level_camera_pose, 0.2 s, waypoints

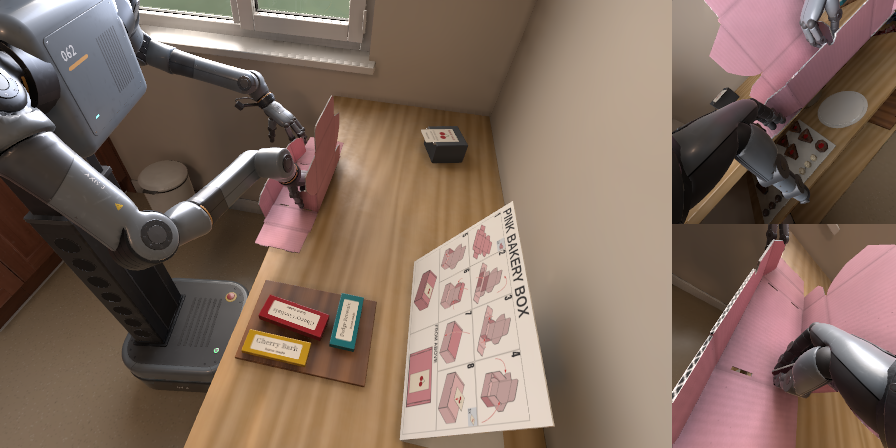R -72 736 756, 10 99 -12, 49 6 87, 0, tips 16 35 124, 24 50 122, 6 50 124, -13 51 120. L -153 733 1049, 12 99 -7, -86 14 48, 96, tips 17 13 122, 29 -105 124, 6 -106 124, -18 -107 121. Base. Camera 1605, 3 74 67, 100 -3 0
R482684439510599488549506587000t500500500i500500500m500500500r500500500 L462683512512599493414514548096t500500500i500500500m500500500r500500500 B500500500

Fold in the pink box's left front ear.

R482689438509599487549507587000t501514496i500498500m500497499 L470681510506600496419507558096i500499500m500499500r500499500
